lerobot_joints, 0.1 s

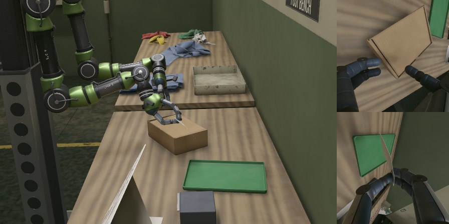R joints -16 -4 110 -32 -96 17, 565 -233 200, 81 -39 -43, 55 27 79, 0, tips 0 -7 144, 12 6 146, -12 6 145. L joints 9 -1 97 70 -96 81, 493 112 139, 20 -48 -85, -10 -88 47, 46, tips 0 32 130, 12 -31 130, -12 -31 131. Torso joints 709. Base. Camera 662 -1807 819, -8 93 -35, 100 6 -5
{"right_j1.pos": -15.5, "right_j2.pos": -3.7, "right_j3.pos": 109.6, "right_j4.pos": -32.2, "right_j5.pos": -95.6, "right_j6.pos": 16.8, "right_grip.pos": 0, "right_thumb_x.pos": 0.0, "right_thumb_y.pos": -6.7, "right_thumb_z.pos": 144.3, "right_index_x.pos": 11.5, "right_index_y.pos": 5.5, "right_index_z.pos": 146.4, "right_middle_x.pos": -11.5, "right_middle_y.pos": 5.7, "right_middle_z.pos": 145.5, "left_j1.pos": 9.1, "left_j2.pos": -0.6, "left_j3.pos": 97.2, "left_j4.pos": 69.7, "left_j5.pos": -95.6, "left_j6.pos": 81.1, "left_grip.pos": 36, "left_thumb_x.pos": 0.0, "left_thumb_y.pos": 32.2, "left_thumb_z.pos": 129.6, "left_index_x.pos": 11.5, "left_index_y.pos": -31.0, "left_index_z.pos": 130.2, "left_middle_x.pos": -11.5, "left_middle_y.pos": -30.8, "left_middle_z.pos": 130.7, "t1.pos": 709.2, "forward.pos": 0.0, "left.pos": 0.0, "turn_left.pos": 0.0}

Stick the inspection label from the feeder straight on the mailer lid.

{"right_j1.pos": -26.5, "right_j2.pos": -1.2, "right_j3.pos": 106.4, "right_j4.pos": -33.8, "right_j5.pos": -98.4, "right_j6.pos": 22.4, "right_grip.pos": 0, "right_thumb_x.pos": 0.0, "right_thumb_y.pos": 4.3, "right_thumb_z.pos": 139.3, "right_index_x.pos": 11.5, "right_index_y.pos": -6.9, "right_index_z.pos": 140.5, "right_middle_x.pos": -11.5, "right_middle_y.pos": -6.2, "right_middle_z.pos": 139.5, "left_j1.pos": 9.4, "left_j2.pos": 2.6, "left_j3.pos": 93.9, "left_j4.pos": 70.0, "left_j5.pos": -96.5, "left_j6.pos": 82.9, "left_grip.pos": 36, "left_thumb_x.pos": 0.0, "left_thumb_y.pos": 32.5, "left_thumb_z.pos": 129.6, "left_index_x.pos": 11.5, "left_index_y.pos": -31.2, "left_index_z.pos": 130.2, "left_middle_x.pos": -11.5, "left_middle_y.pos": -30.1, "left_middle_z.pos": 131.2, "t1.pos": 709.2, "forward.pos": -0.1, "left.pos": 0.1, "turn_left.pos": 0.0}
